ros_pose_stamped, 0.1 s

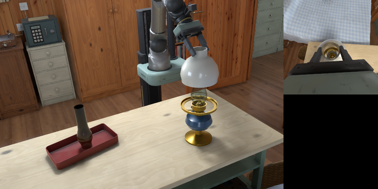R 710 -143 1219, 66 12 -74, 17 -99 0, 59. Base. Camera 1594 -742 1567, -84 32 -45, 39 92 -8
pose: {position: {x: 0.7099, y: -0.1425, z: 1.2188}, orientation: {x: -0.930, y: -0.080, z: -0.357, w: 0.032}}
gripper: {position: 0.0587}
base: {forward: 0.0000, left: 0.0000, turn_left: 0.000}

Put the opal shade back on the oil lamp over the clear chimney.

pose: {position: {x: 0.7088, y: -0.1425, z: 1.1807}, orientation: {x: -0.931, y: -0.080, z: -0.355, w: 0.033}}
gripper: {position: 0.0527}
base: {forward: 0.0000, left: 0.0002, turn_left: 0.000}
